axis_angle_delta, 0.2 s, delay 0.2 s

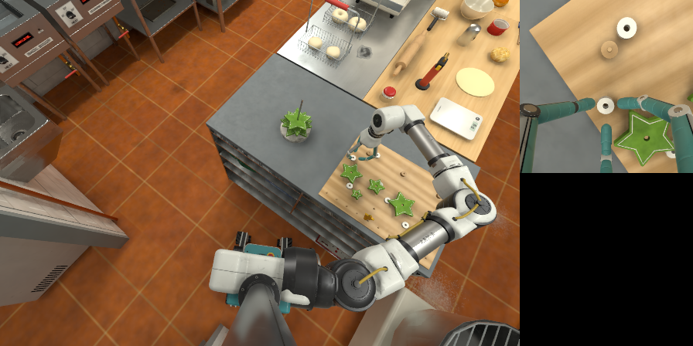R 563 -369 47, 0 0 -100, -100 2 0, 35, tips 0 -24 200, 21 12 200, -21 12 200. Base. Camera 43 -3 1026, 36 5 -93, 14 -99 -1

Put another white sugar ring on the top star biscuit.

position: 0.0 0.0 -2.5; rotation: -0.97 -0.17 -0.17 0.1; gripper: 3.5; thumb: 0.0 0.0 0.0; index: 0.0 0.0 0.0; middle: 0.0 0.0 0.0
base: 0.0 0.0 0.0
